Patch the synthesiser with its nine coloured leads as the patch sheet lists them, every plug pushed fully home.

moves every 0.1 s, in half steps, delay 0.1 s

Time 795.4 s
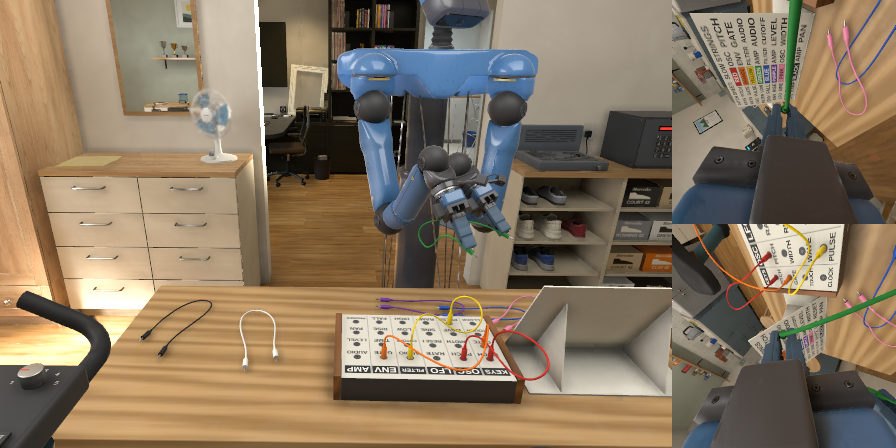C521 R571604482529577443509557582010e537618568 L605608516540564434505570571010e621626596

R361496483495502535500 L370514448502488567500
R361500483497502535500 L368516452507486565500
R362502481501504537500 L368516452514482563500
R366506477505504536500 L370516455520478561500
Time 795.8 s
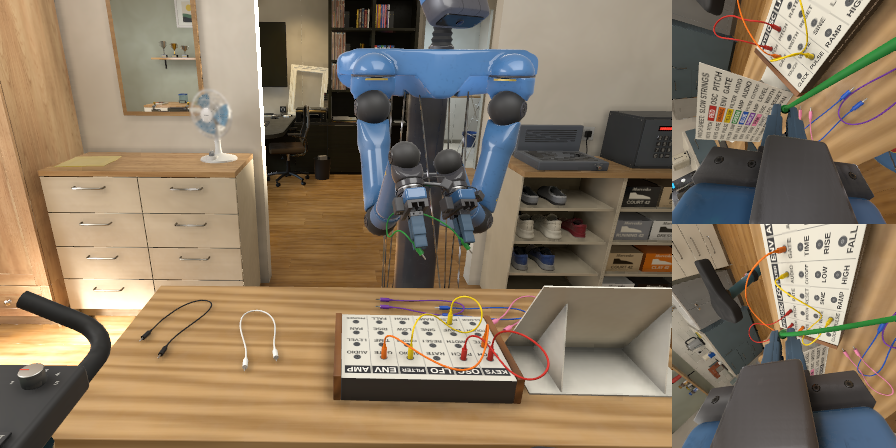C521 R541603479509579440495561579010e529617566 L576612504510577437465562570010e610622583

R370510465512504537500 L373516452525476557500
R375514452517506534500 L381518442529476554500
R385520437522506532500 L403526422527478547500
R398522425527506530500 L430538409524480539500
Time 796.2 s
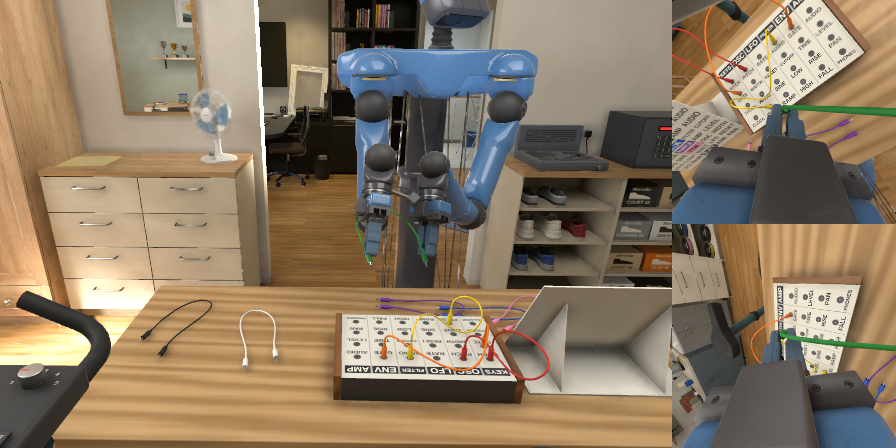C521 R512606471486583446482551584010e522614559 L548615492485586451432527568010e599613569

R420520418529504526500 L460554414515486527500
R440518417528504523500 L483568427508490518500
R452512424528502521500 L496574449505494510500
R462506436528500521500 L502574477
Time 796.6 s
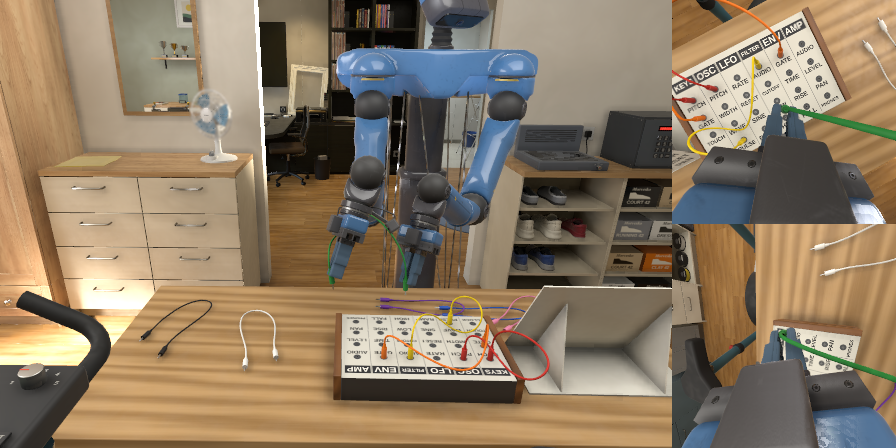C521 R493611454468588466478528593010e518600542 L538627474472587460421502561010e597605558

R467502447526498521500 L504572495
R474498462521498517500 L503562503
R481494476517496513500 L503544503
R492496488 L503524503
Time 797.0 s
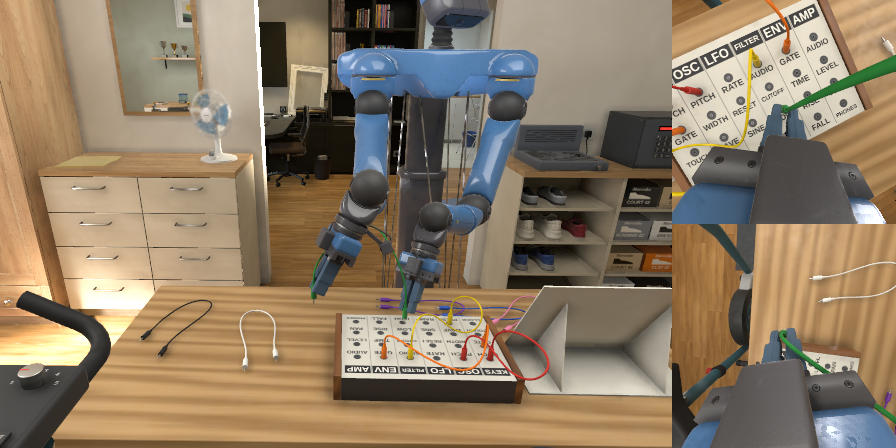C521 R486612442455588484475505597010e518582529 L538642471470587460420501560010e599607559

R499498497501500503500
hold
hold
L501504498
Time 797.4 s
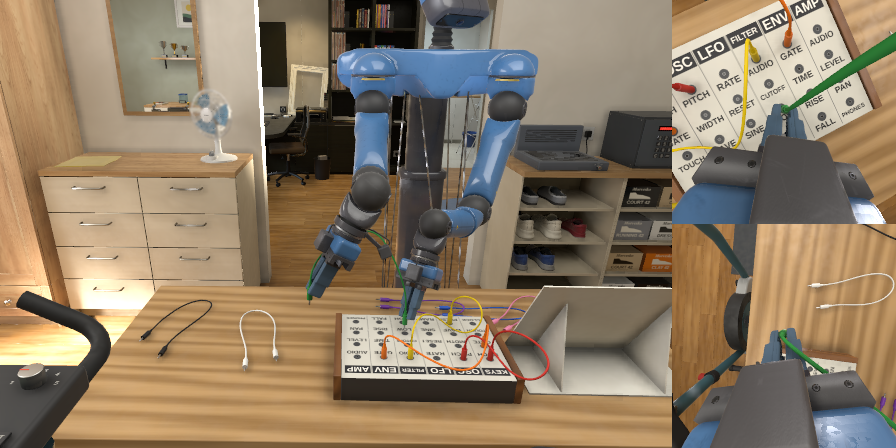C521 R484611441452587487474500597010e518578527 L538645471471587460420501561010e600607560

L504508495499500502500
L503508497
L500508500
R500498500 L500508500
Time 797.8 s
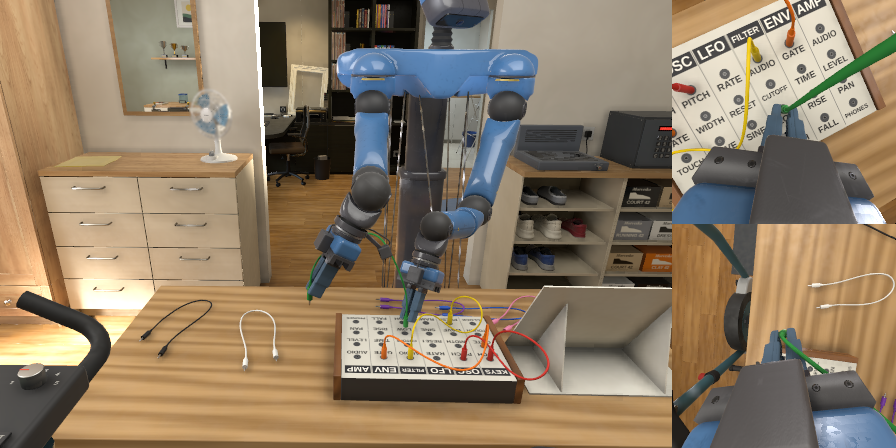C521 R484611441452587487474501597010e518578527 L539647470470587460420500561010e600608560

L500508500
L499508502
L499508502
L502508501
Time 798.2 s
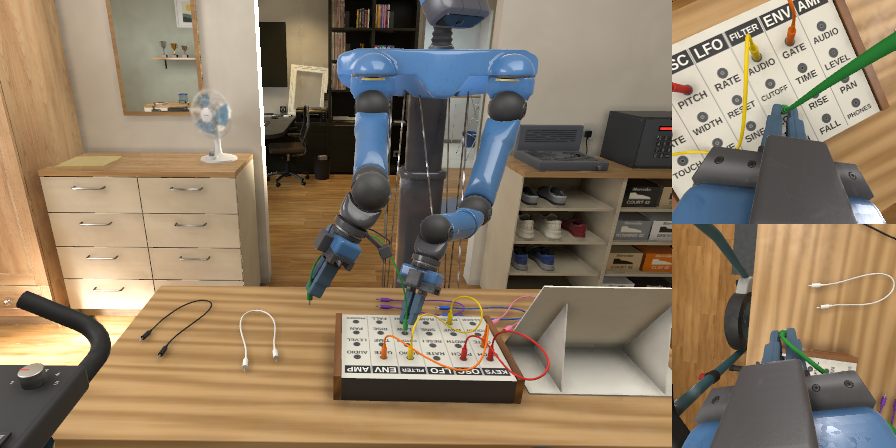C521 R484611441452587486474501597010e518578526 L538648470470587460420500561010e600608560

hold
hold
L500510500
L500518500
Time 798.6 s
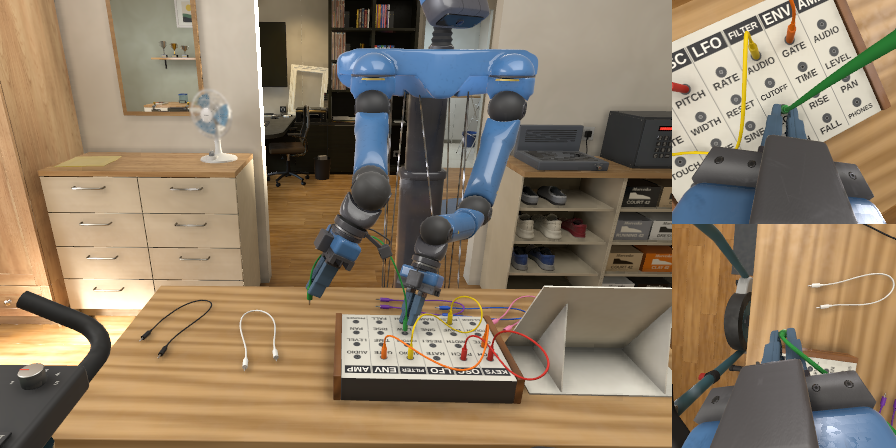C521 R484611441452587486474501597010e518578526 L538649471470586460421500561010e600608560

L502522501
L503526503
L503534503
L505536504
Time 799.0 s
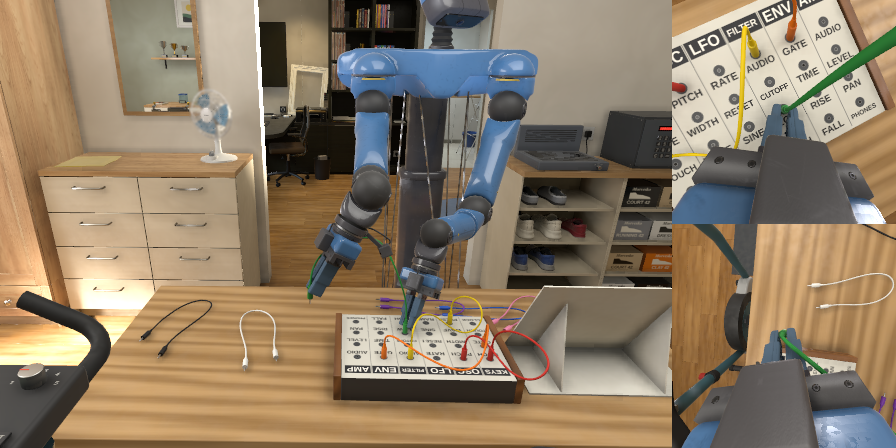C521 R484611441452587486474501597010e518578526 L538651471469586459420500561010e601608561

L504538506
L506542507
hold
hold
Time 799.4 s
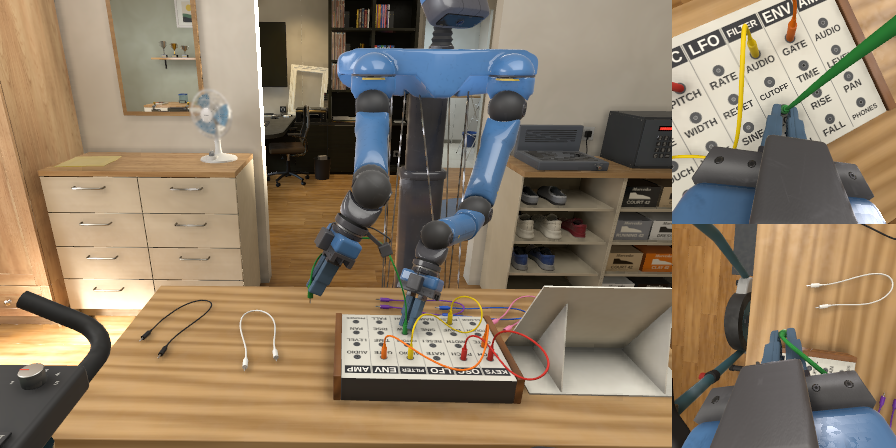C521 R485611441452587486474501597010e518578526 L538651471468584457420500561010e601609562

L503522503
L500504500509500493511
L501500498
hold
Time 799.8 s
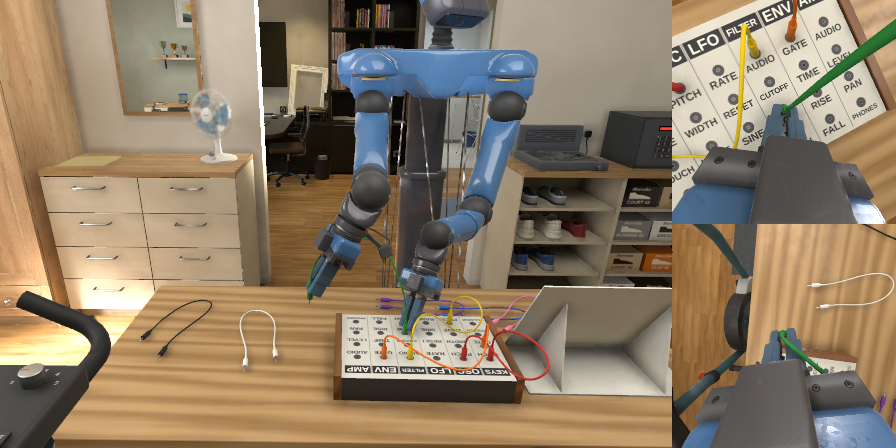C521 R484611441452587486474501597010e518578526 L538651471469585458420500561010e601609561

hold
L500494504
L503480508
R504502501 L506462511500500500503
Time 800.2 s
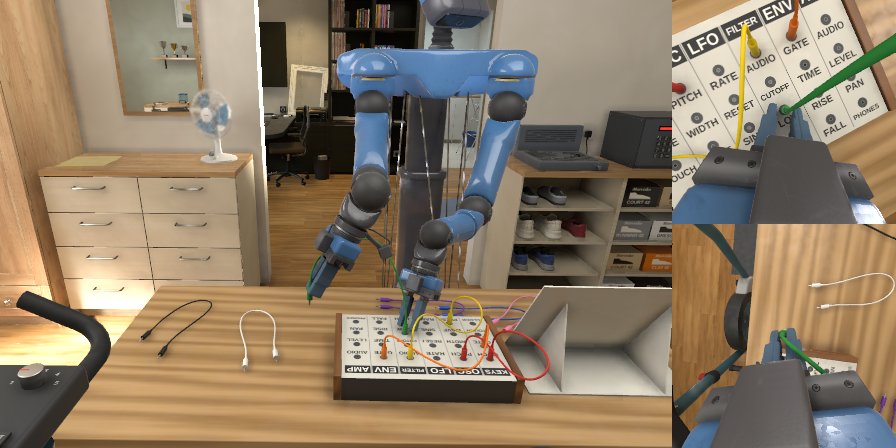C521 R484611441452587486474501597010e518578526 L539651470470587460420500561021e600608560

R518510503502496501500 L516434519
R540520507502494501500 L528414532502498501500
R571534516500490500500 L549418544504490500500
R593548525498488499500 L574438552508478501500
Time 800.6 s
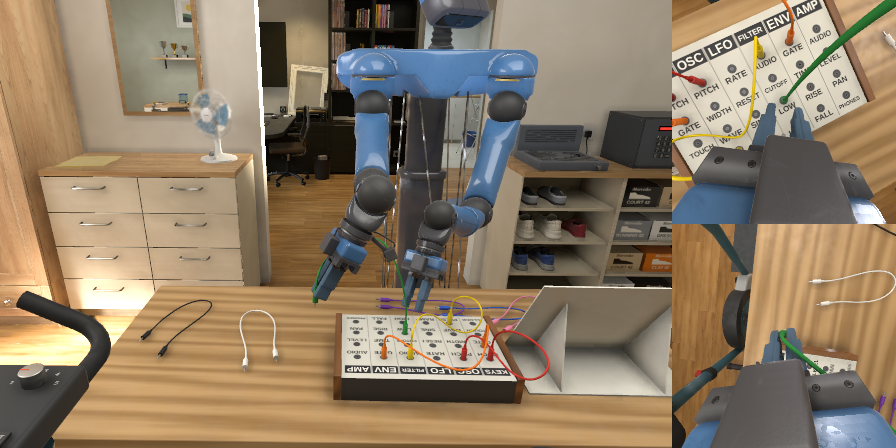C521 R489614441452587486471500596010e520580527 L542638475470587460420500560024e602610562

R594568527500486500500 L597466554512462502500
R578584525500488500500 L610494555516450504500
R544594515500494500500 L607504556516446504500
R513592505 L597504554515450501500
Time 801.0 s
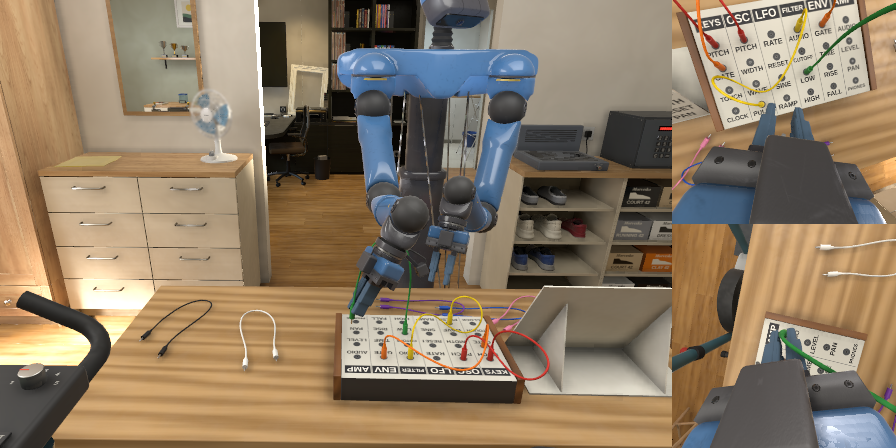C521 R508628447454587481462500593010e529593536 L562629487478589460407494537024e609616570

R501570503 L573504545510462502500
R499544502 L548502531508474501500
R500518500 L524500516504486500500
R499506502
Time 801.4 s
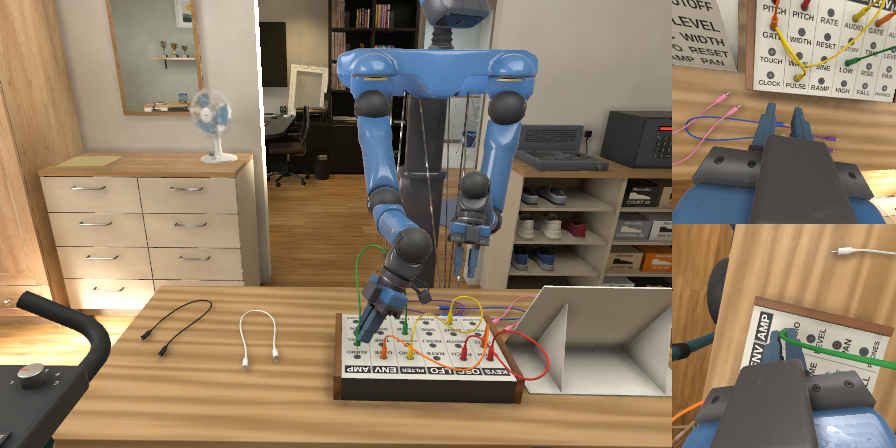C521 R509644447454587481462500592010e530595538 L578630496488592463401490508024e616621577

hold
R500498500
hold
hold
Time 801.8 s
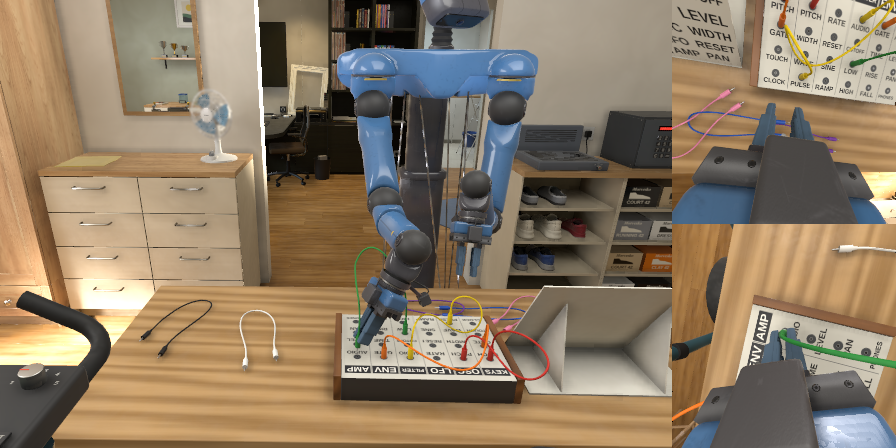C521 R509645448454587481462500592010e530596539 L579630497489592463401491506024e616621577

hold
hold
hold
R500498500
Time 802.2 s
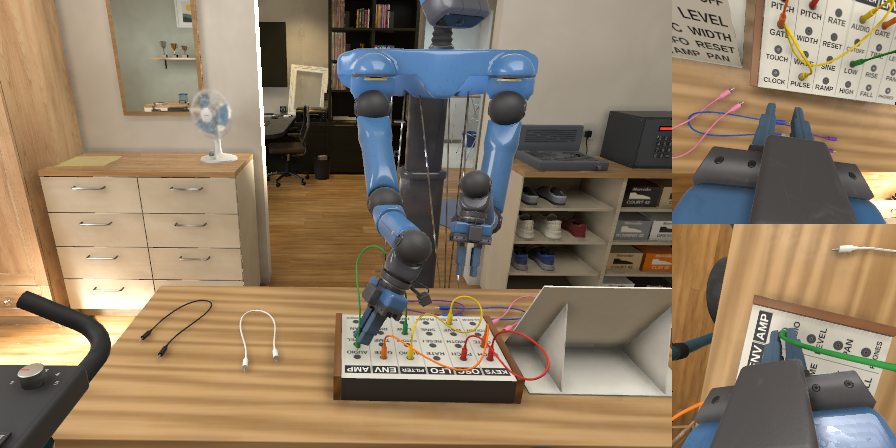C521 R510644448454587481462500592010e530596538 L579630497489592463401491506024e616621577

hold
hold
R500504500
R500510500
R500512500
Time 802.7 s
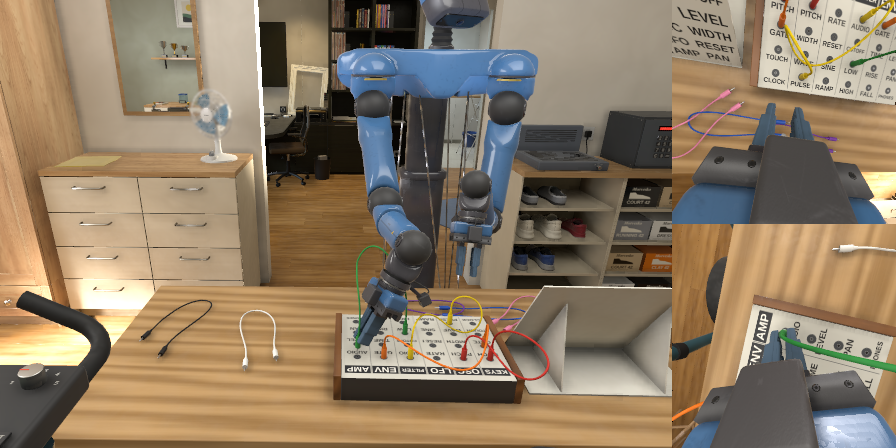C521 R510645447454587481462500592010e530596538 L579630497489592463401491506024e616621577

R499512502
R499512502
R500512500
hold
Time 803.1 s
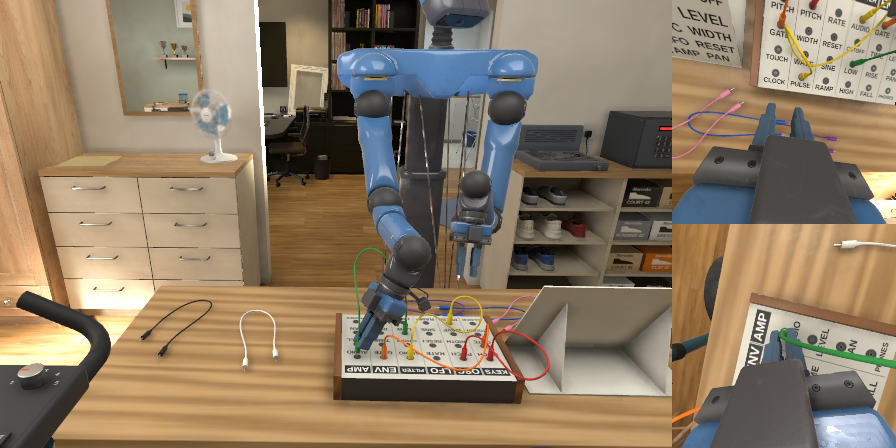C521 R509648448454587481462500592010e530596538 L579630497489592463401491506024e616621577

R500502500
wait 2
R500508500
R499514502
R500520504
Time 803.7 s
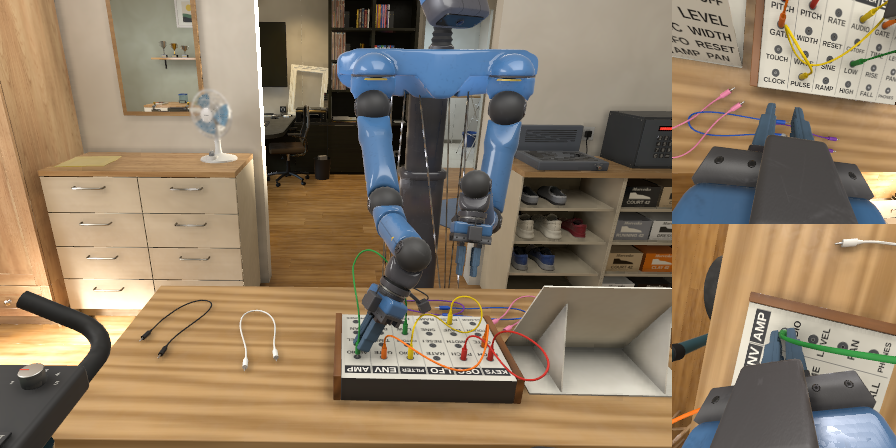C521 R510649447454586481462500592010e530595538 L579630497489592463401491506024e616621577

R500526504
R502532507
R501538509
R500542511
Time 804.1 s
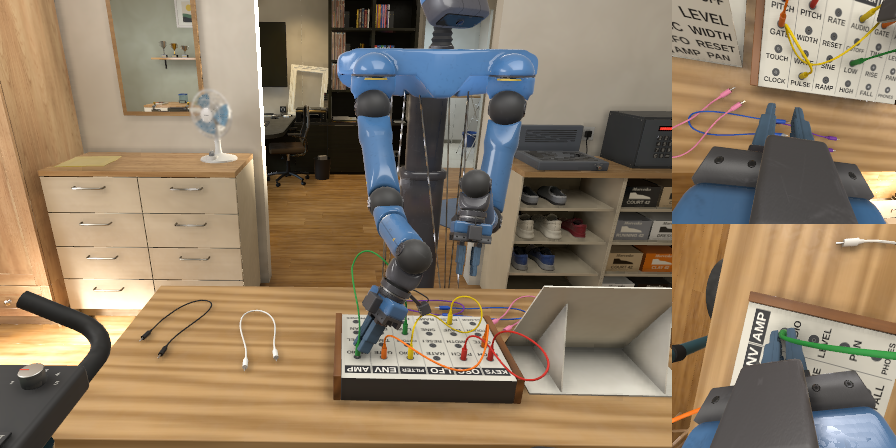C521 R510650448452585479462502592010e530596539 L579630497489592463401491506024e616621577

R500544511
hold
hold
hold
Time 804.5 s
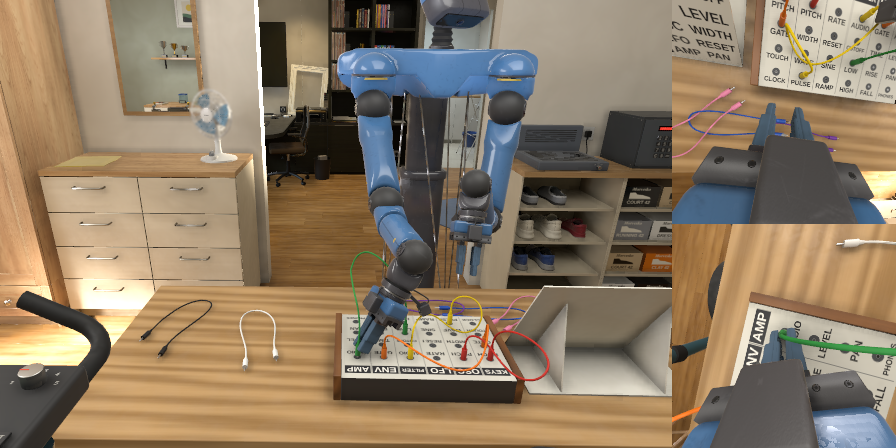C521 R510650448451585478462502592010e530596539 L579630498489592463401491506024e616621577

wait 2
R500522506
R499502502509500493510
R499498502507500494500
R501496503
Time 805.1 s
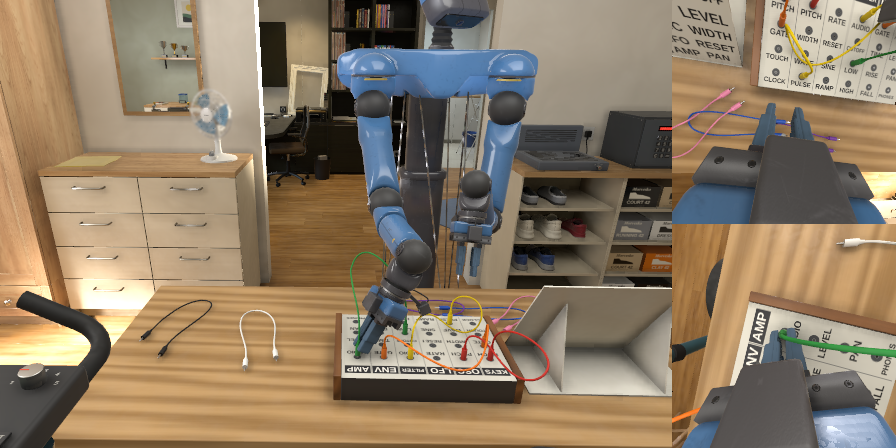C521 R509650447453586480462501592010e530596539 L579630497489592463401491506024e616621577

hold
hold
R500498500
R499496497 L500502500
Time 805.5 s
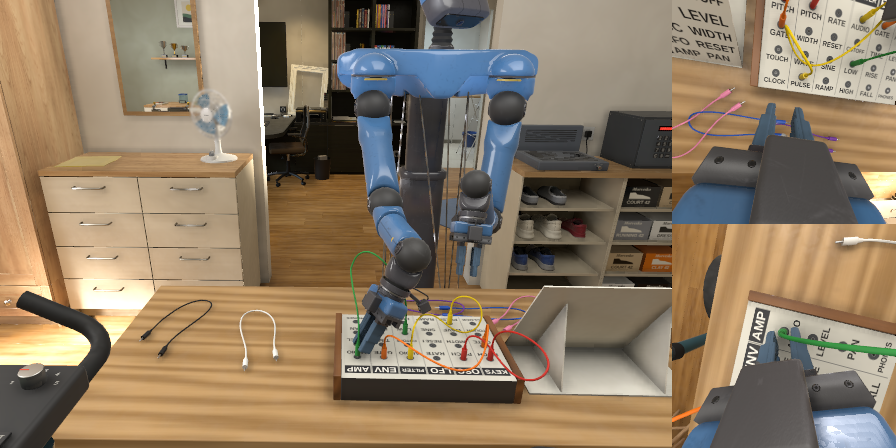C521 R510649448454587481462500592020e530596539 L579630497489592463401491506024e616621577

hold
hold
R499498502499500502480
hold
